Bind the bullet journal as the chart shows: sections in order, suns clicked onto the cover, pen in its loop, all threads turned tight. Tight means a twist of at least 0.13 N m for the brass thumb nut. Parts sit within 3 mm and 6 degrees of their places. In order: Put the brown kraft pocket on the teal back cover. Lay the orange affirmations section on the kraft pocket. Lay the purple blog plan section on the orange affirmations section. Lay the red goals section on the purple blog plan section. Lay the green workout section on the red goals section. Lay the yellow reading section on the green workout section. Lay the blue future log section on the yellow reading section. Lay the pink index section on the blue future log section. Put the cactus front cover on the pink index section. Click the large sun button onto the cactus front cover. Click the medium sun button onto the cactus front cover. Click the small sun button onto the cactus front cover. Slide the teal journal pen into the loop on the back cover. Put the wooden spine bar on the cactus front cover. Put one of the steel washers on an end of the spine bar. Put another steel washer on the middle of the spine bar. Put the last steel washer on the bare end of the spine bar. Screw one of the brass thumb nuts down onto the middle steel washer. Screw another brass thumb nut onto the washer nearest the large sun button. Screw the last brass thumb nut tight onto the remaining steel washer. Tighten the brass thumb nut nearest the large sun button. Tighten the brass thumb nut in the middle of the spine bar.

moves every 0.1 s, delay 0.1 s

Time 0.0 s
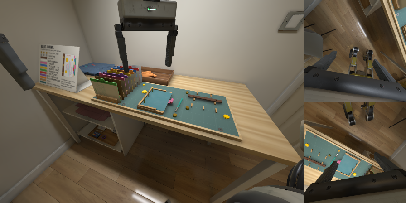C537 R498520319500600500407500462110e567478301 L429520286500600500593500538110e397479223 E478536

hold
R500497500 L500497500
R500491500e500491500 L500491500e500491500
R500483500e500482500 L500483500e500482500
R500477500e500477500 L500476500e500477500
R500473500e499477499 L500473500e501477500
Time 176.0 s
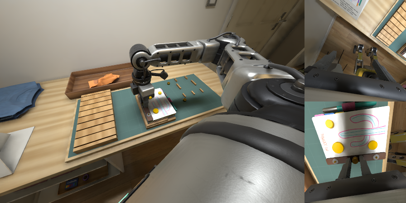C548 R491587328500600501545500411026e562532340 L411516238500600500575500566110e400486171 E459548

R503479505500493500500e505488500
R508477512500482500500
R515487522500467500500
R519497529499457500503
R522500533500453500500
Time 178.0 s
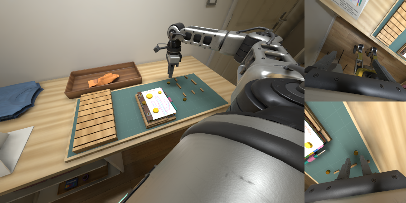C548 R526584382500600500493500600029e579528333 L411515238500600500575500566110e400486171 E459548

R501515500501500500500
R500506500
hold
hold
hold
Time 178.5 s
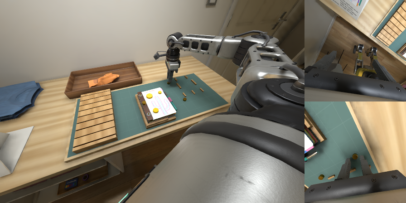C548 R527592382500600500491500600029e579530333 L411515238500600500575500566110e400486171 E459548

R500506499
R499513499
R500515500
R500513500
R500508500
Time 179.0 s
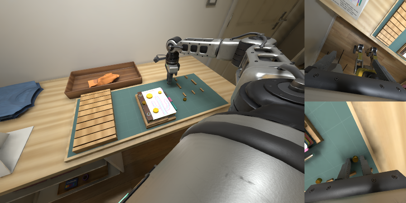C548 R526596382500600500491500600029e579531333 L411515238500600500575500566110e400486171 E459548

hold
hold
R500500500500500500471
hold
hold
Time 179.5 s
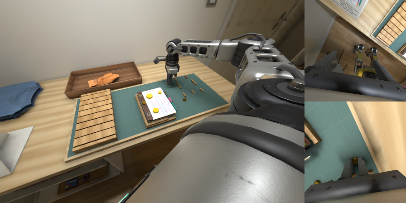C548 R526598382500600500491500600017e579531333 L411515238500600500575500566110e400486171 E459548

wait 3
R500481500
R499462499500499500500
R497452498500495500500
R494454494499488500500
R487471487499473500500
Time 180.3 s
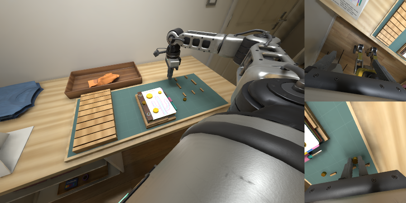C548 R526585382500600501488499599016e579529333 L411515238500600500575500566110e400486171 E459548

R479490480500459500500
R475500477500452500500
R475501476500450500500e494498505
R475500476500450500500e492497505
R474500476500450500500e490499506
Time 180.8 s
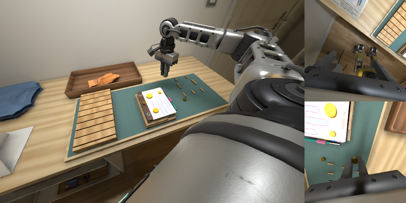C548 R516578371500600500425500566016e577528334 L411515238500600500575500566110e400486171 E459548

R475500475500450500500e488500506
R475500475500450500500e487501506
R475500476499450500500e484500508
R475501476499450500500e484500507
R475500476500449500500e483500507
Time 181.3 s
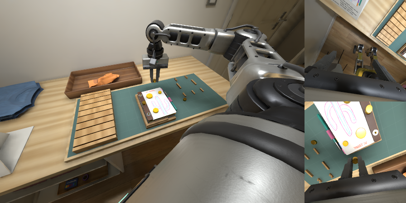C548 R502577358500600500402500479016e571527337 L411515238500600500575500566110e400486171 E459548

R475500476500450500500e482501507
R476500477500452500500e480500507
R477501478500455500500
R482508483500464500500
R488514489500476500500
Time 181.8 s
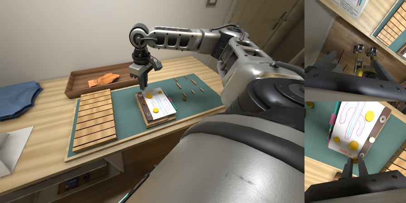C548 R489578346500600500457500410016e561527341 L411515238500600500575500566110e400486171 E459548

R495513495500488500500
R499507498
R500503500
hold
R500501500
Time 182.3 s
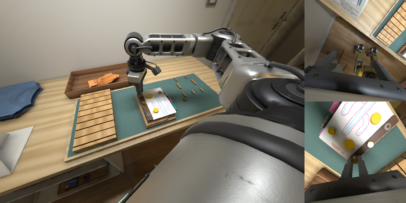C548 R486583342501600500478500402016e558529342 L411515238500600500575500566110e400486171 E459548

hold
R500500500
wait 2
R500501500
R500502500
R500503500
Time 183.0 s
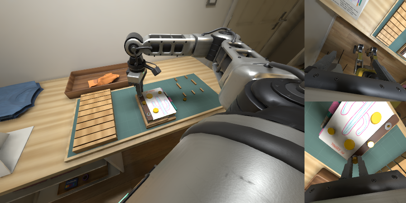C548 R486583343500600500478500402016e558530342 L411515238500600500575500566110e400486171 E459548

R500504500
R500504500
R500504500500504501500
R500502500500524501500
R500501500499547500500
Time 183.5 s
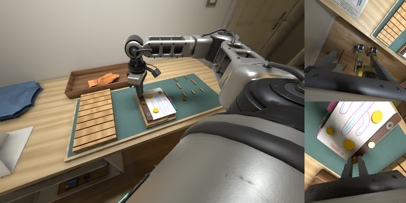C548 R486585343500600500477500403016e558530342 L411515238500600500575500566110e400486171 E459548

R500499500499558500500
R500499500500559500500e501499500
R500499500500559500500
R500499500500560500500
R499499500500560500500
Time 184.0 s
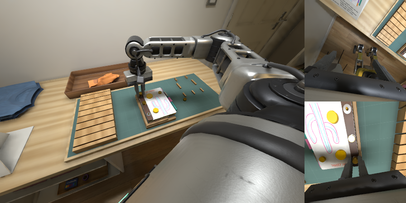C548 R486585343500600500406500467016e558531342 L411515238500600500575500566110e400486171 E459548

R499499500500560500500e499499500
R499499500500560500500
R500499500499560500500
R500499500499560500500
R500499500500560500500e501499500
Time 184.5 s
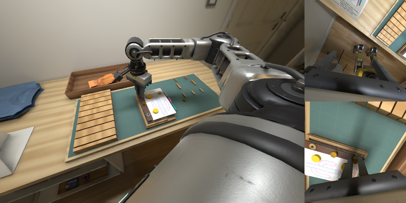C548 R485586343500600500421500562016e558532342 L411516238500600500575500566110e400486171 E459548

R500499500500560500500
R500499500500560500500
R500499500500559500500
R500499500500559500500e498497501
R500499500499560500500
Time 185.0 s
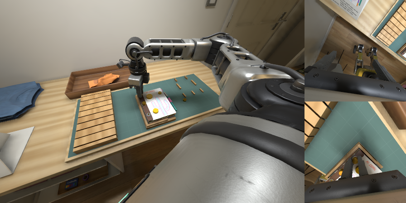C548 R485586343500600500521500598016e558533341 L411516238500600500575500566110e400486171 E459548

R500499500499560500500
R500500500500560500500
R500500500500560500500
R500499500500560500500
R501499500500560500500
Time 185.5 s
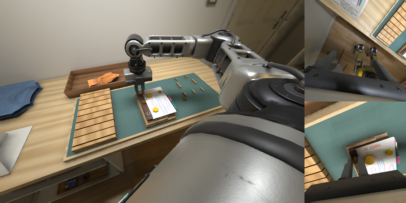C548 R486584343500600500599500514016e558531342 L411514238500600500575500566110e400485172 E459548

R501499500500560500500e499497500
R500500500499560500500
R500499499499560500500
R500499499500556500500
R500499499500535500500
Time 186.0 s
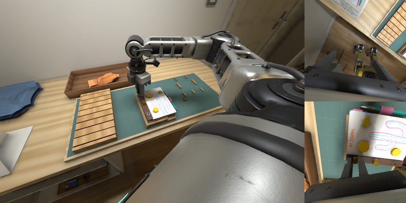C548 R486585343500600500557500418016e558531342 L411514238500600500575500566110e400485171 E459548

hold
R500499500500502500500
hold
R500500500500500500510
R500500500500500500507
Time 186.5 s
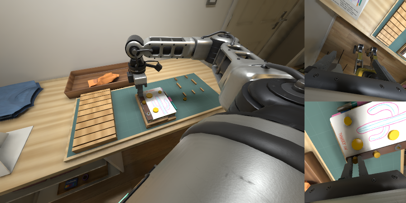C548 R486585343500600500529500404016e558532342 L411514238500600500575500566110e400485171 E459548

hold
hold
R501500500500496500500
R500499500500475500500
R500499500500453500500
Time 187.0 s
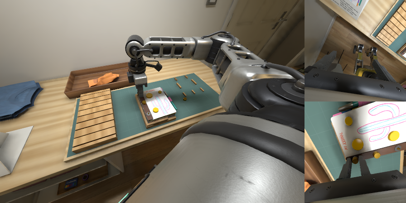C548 R486585343500600500531500405023e558532342 L411514238500600500575500566110e400485172 E459548

R500500500500442499500
R500500500500440500500e500497500
R499500500500439500500
R500500500500439500500
R500501500500440500500
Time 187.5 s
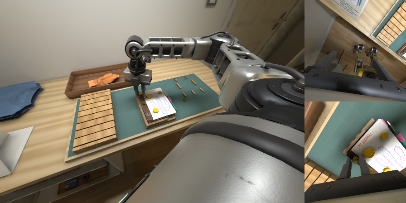C548 R486585343500600500597500475023e558532342 L411515238500600500575500566110e400486171 E459548

R500500500500440501500
R500500500500439500500e502498500
R500499500501439500500
R500499500500440500500
R500500500500440500500
